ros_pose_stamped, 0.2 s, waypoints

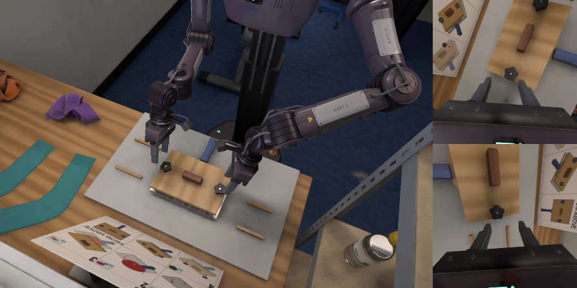R 555 -153 136, 40 4 -92, 92 3 40, 56. L 556 86 135, 31 -26 -92, -93 -31 -22, 56. Base. Camera 902 170 910, -50 -19 -84, -40 92 3
right_pose: {position: {x: 0.5546, y: -0.1535, z: 0.1355}, orientation: {x: 0.677, y: 0.707, z: 0.154, w: 0.133}}
right_gripper: {position: 0.0558}
left_pose: {position: {x: 0.5556, y: 0.0858, z: 0.1353}, orientation: {x: 0.782, y: -0.589, z: 0.204, w: 0.011}}
left_gripper: {position: 0.0558}
base: {forward: 0.0000, left: 0.0000, turn_left: 0.000}

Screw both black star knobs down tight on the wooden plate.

right_pose: {position: {x: 0.5538, y: -0.1707, z: 0.1663}, orientation: {x: 0.664, y: 0.694, z: 0.210, w: 0.184}}
left_pose: {position: {x: 0.5541, y: 0.1044, z: 0.1652}, orientation: {x: 0.767, y: -0.577, z: 0.281, w: 0.018}}
base: {forward: 0.0002, left: 0.0007, turn_left: 0.000}
